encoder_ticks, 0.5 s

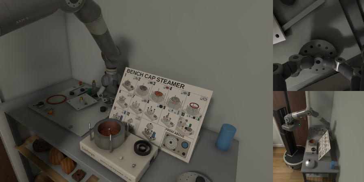R joints -11 62 21 79 -40 52 36, 648 265 837, 0 0 -100, 99 -15 0, 14, tips 0 -20 157, 30 104 173, 0 17 159, -30 103 173. Torso joints 833. Base. Camera 282 -511 1342, 51 73 -45, 84 -54 7
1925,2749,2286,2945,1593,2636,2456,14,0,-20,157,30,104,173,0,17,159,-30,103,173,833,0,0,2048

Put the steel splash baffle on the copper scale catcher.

1925,2747,2286,2944,1593,2641,2454,0,0,-3,147,30,99,174,0,-12,139,-30,95,176,832,0,0,2048
